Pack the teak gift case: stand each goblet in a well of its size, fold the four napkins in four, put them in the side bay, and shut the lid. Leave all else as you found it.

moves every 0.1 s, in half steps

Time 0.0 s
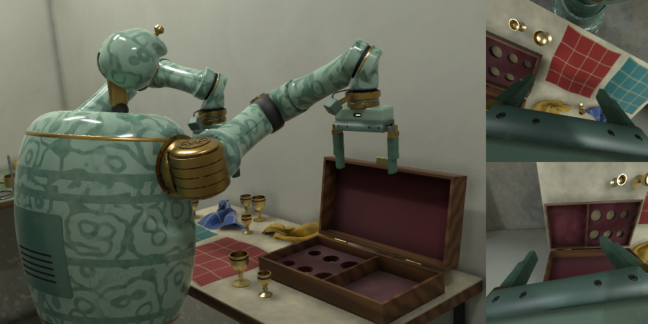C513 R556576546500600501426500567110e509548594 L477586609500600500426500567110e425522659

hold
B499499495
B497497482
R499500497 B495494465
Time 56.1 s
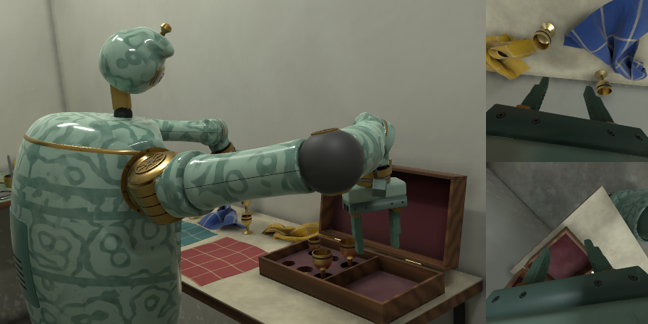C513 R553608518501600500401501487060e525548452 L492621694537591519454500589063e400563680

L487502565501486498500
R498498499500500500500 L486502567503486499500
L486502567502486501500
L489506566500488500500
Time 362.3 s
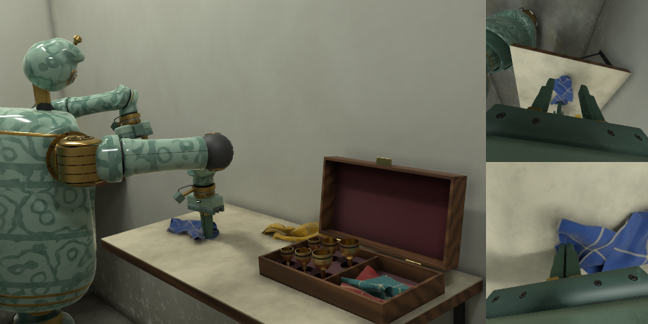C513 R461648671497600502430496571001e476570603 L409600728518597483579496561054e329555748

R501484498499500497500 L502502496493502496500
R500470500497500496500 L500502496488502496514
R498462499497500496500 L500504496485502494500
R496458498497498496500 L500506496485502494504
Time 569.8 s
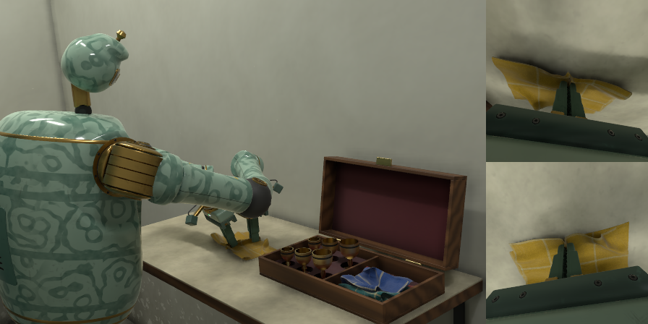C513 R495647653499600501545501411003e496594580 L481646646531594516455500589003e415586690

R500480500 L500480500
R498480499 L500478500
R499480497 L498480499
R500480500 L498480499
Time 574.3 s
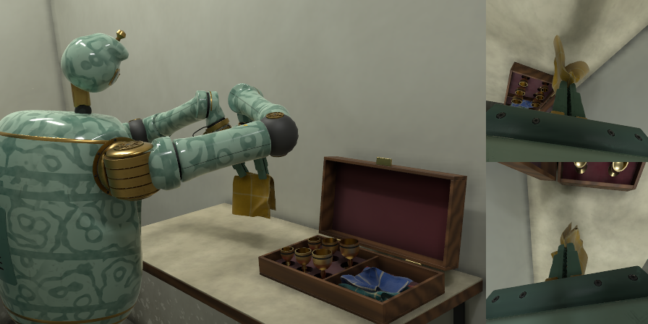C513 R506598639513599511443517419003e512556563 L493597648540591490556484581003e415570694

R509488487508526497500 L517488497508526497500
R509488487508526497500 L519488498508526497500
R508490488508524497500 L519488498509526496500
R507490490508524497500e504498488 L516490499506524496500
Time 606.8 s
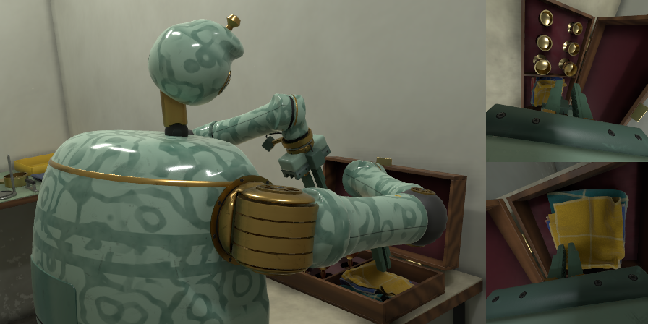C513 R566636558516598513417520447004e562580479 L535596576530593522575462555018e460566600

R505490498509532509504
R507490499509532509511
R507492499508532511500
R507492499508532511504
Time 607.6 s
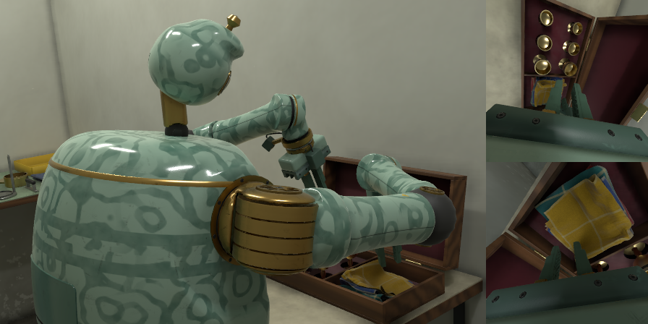C513 R569633558509598518401510494028e565579476 L535596576530593522575462555018e460566600

R505502503508532511500
R505502503509532509503
R504504502507532508500
R503506504509532509504
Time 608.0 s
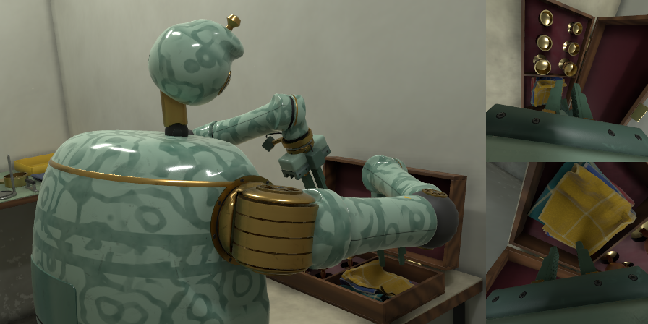C513 R570633559507597521402503519035e565579475 L535596576530593522575462555018e460566600

R502508505509532509500
R503508504509530509500
R503508504507528508500
R503506504507524508503
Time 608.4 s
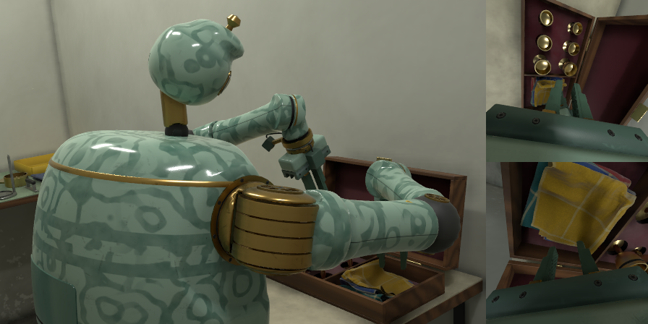C513 R571635560506597525408495540038e565581474 L535596576530593522575462555018e460566600

R501504503504518506500
R499502502503510504500
R497500501502504501500
hold
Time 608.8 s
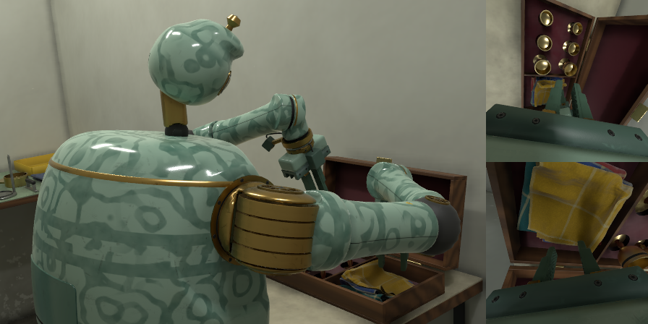C513 R571636560505596527412492546038e565582473 L535596576530593522575462555018e460566600

hold
R501500498
R500504500
R500508500
R498510499
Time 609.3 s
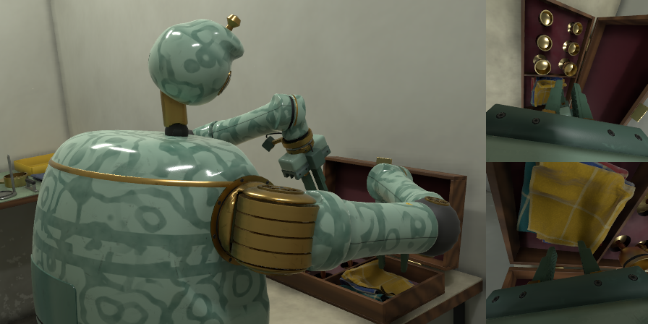C513 R571637560505596526412492546038e565582473 L535596576530593522575462555018e460566600

R501512498
R500514500
R500514500502498501500
R498512499
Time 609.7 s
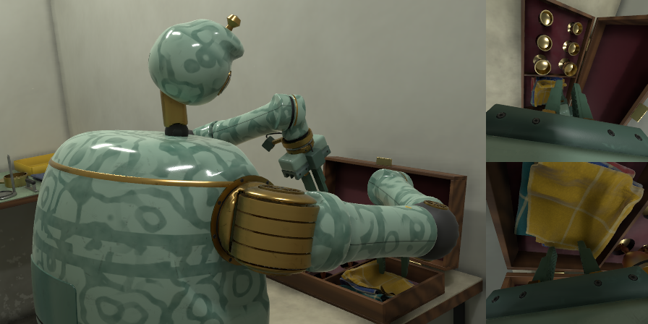C513 R571640560505596527411492546038e565584473 L535596576530593522575462555018e460566600

R501508498e502498501
R500504500500500500497
hold
hold
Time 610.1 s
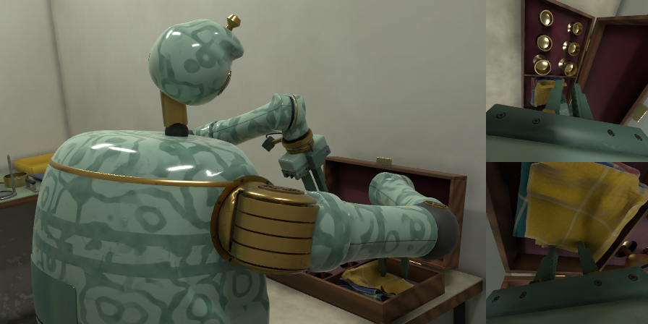C513 R571641560504596527411491545035e565584473 L535596576530593522575462555018e460566600

hold
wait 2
R498502499500500500503
R500506500
R499506502500500500497
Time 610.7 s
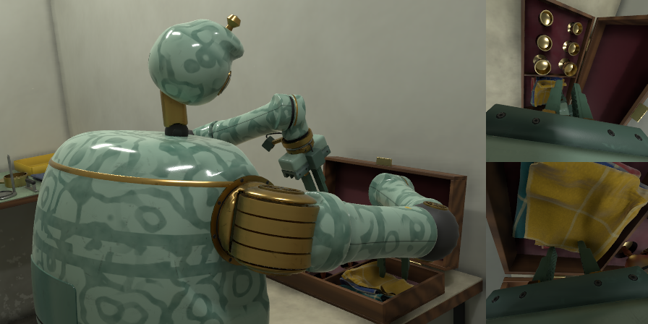C513 R571642560504596527411491545038e565584473 L535596576530593522575462555018e460566600

R499504502
hold
R500502500
R500502500
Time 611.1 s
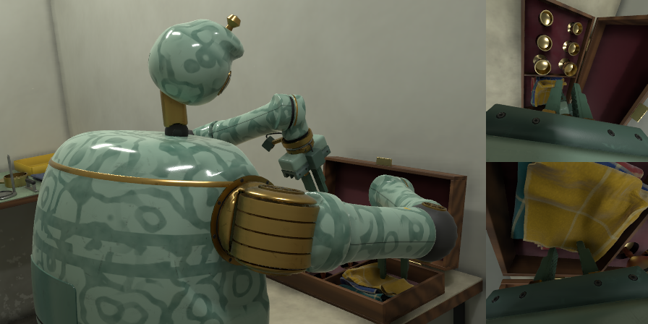C513 R571643561504596527411491545035e564585474 L535596576530593522575462555018e460566600

R500502500
R500502500
R500502500500500500503
hold
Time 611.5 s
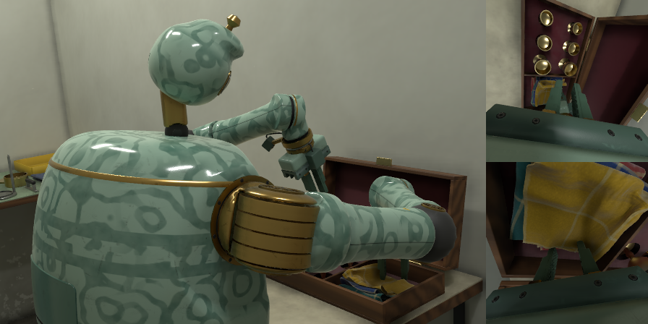C513 R571644561504596527411491545038e564585474 L535596576530593522575462555018e460566600

R498500499500500500497
hold
hold
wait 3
R500500500500500500503
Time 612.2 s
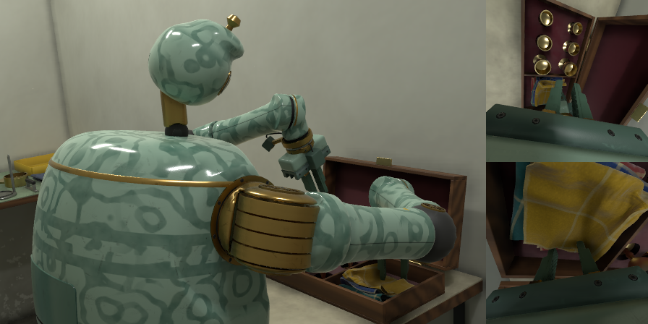C513 R571644561504596527411491545035e564585474 L535596576530593522575462555018e460566600

hold
hold
R500500500500500500497
hold
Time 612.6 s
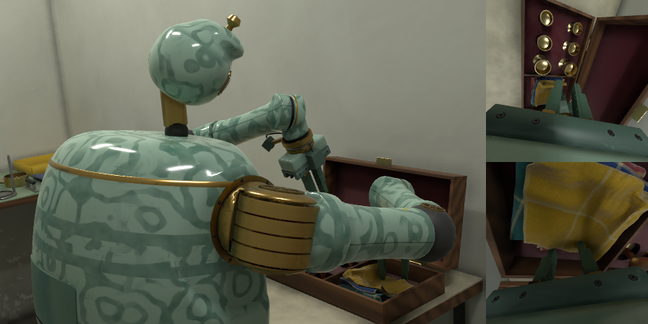C513 R571644561504596527411491545035e564585474 L535596576530593522575462555018e460566600

hold
R498502499
R498502499501502498504
R500500500501508498500
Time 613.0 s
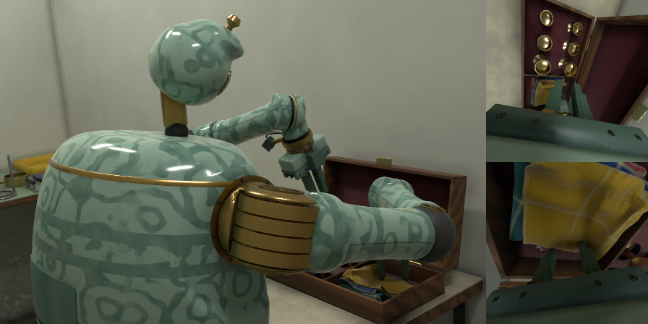C513 R571644561505596527411491546039e564585474 L535596576530593522575462555018e460566600

R501500503500510500500
R498500504500510500500
R498500504500512500504
R499500502500510500500
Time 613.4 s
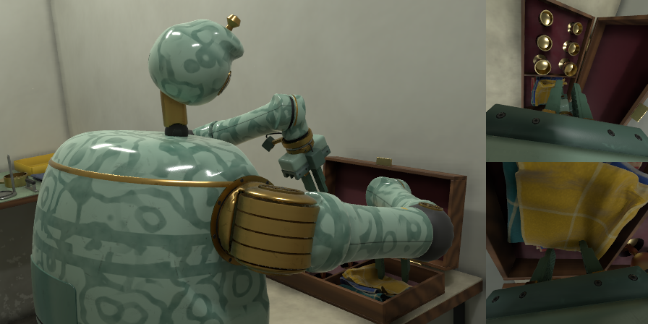C513 R571644561507596526416492553043e563585475 L535596576530593522575462555018e460566600

R499502502499510497500
R499500502499510497500
R498500504500510500505
R500502504500508500500
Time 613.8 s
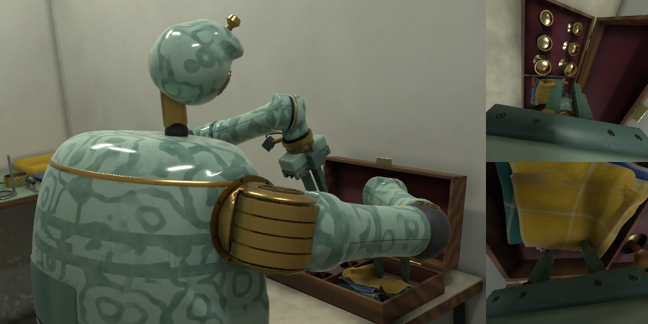C513 R571644562509596525420492559048e563584476 L535596576530593522575462555018e460566600

R499500502500508500500
R499500502500508500500
R499500502501508498504
R498500504501508498500
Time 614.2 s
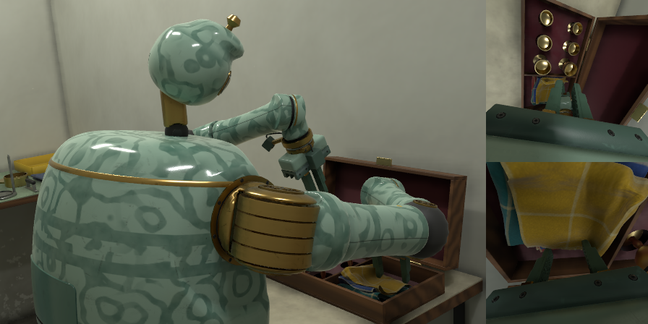C513 R571644562512596525423493564052e562584477 L535596576530593522575462555018e460566600

R498500504500506500500
R498500504500506500500
R499500502500506500500
hold
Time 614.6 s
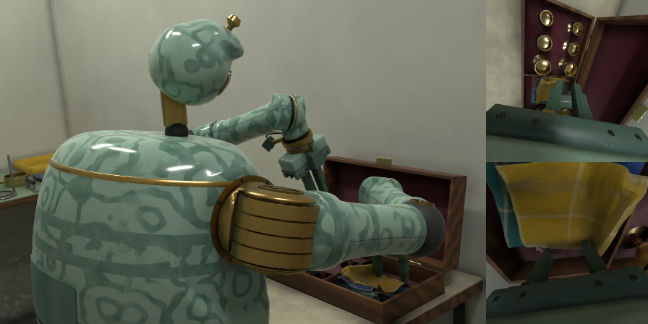C513 R571644563512596524426493567052e561584478 L535596576530593522575462555018e460566600

R500502500500500500503
hold
hold
R500500500500500500497
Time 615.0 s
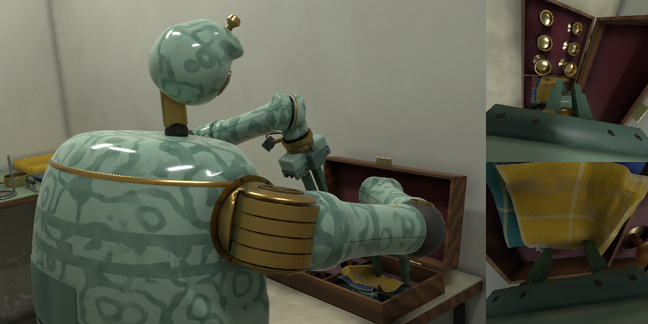C513 R571644563512596524426493567054e561584478 L535596576530593522575462555018e460566600

hold
hold
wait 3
R498498499500500500503
R498494499
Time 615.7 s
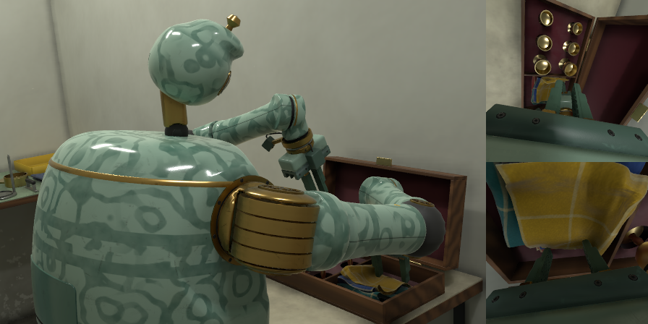C513 R571644563512596524426493567054e561584478 L535596576530593522575462555018e460566600

R498486499
R498480499500500500497
R499474497
R499472497
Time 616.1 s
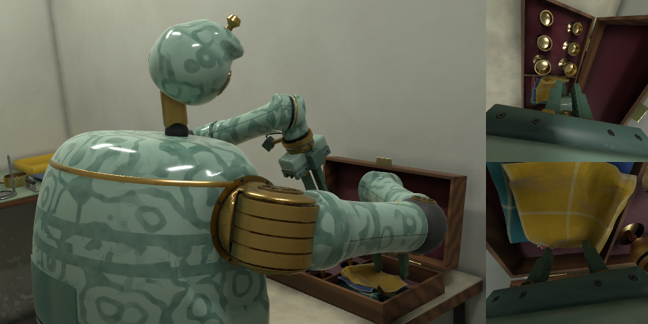C513 R571641563512596524426493567052e562582478 L535596576530593522575462555018e460566600

R497472496
R496472495
R497466489497494496500
R498460481496488494503
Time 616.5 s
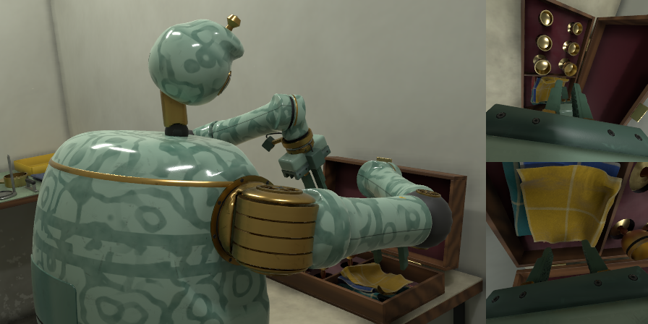C513 R571635562512596524425493566052e564579476 L535596576530593522575462555018e460566600

R497454471493480492500
R494450463491474491500
R494448459488472492500
R495448457488470492500
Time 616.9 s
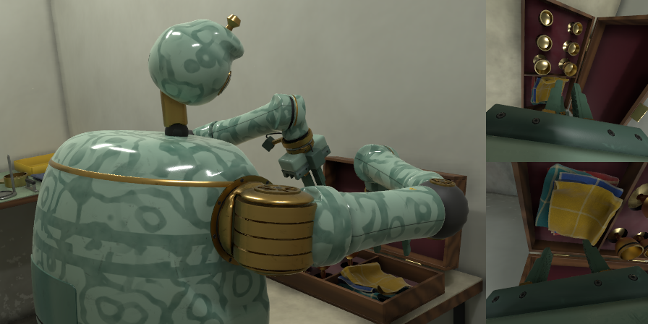C513 R570624555515597521414502551055e569574471 L535596576530593522575462555018e460566600

R495454457489470490500
R497456453489470490500
R497462445490472493500
R497468436491472495500
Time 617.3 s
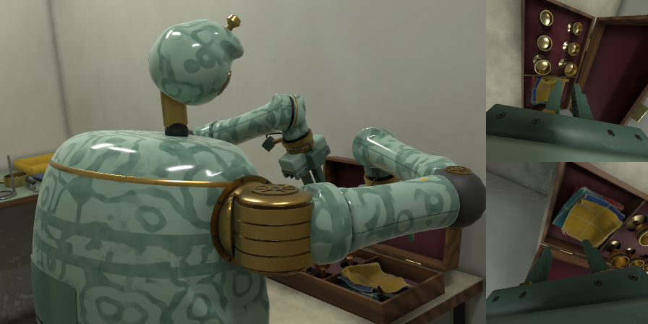C513 R569615545517597518406511531055e573568464 L535596576530593522575462555018e460566600

R497474431490472497500
R497476427490472497500
R497480427491474495500
R497480427491474495500
